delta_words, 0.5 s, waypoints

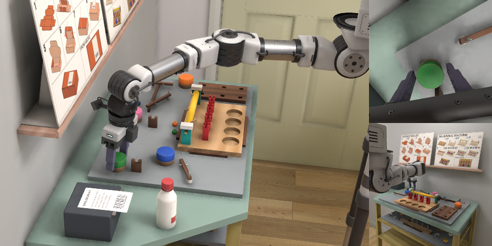R -141 911 1370, -10 99 3, 39 1 92, 63. Base. Camera 953, 2 50 87, 100 -4 0

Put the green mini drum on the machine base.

R right 0 close 6
